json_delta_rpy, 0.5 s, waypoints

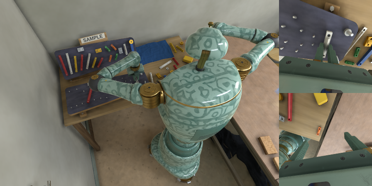R 389 -311 175, 1 1 -100, 56 -83 0, 110. L 415 229 88, 0 0 -100, 1 -100 0, 13. Base. Camera -364 397 1120, 53 -12 -84, -30 -95 -5

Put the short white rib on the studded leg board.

{"right": {"position": {"x": -0.2, "y": 0.2, "z": 0.1}}, "left": {"position": {"x": 0.2, "y": 0.4, "z": -17.1}, "grip": 0.00}}
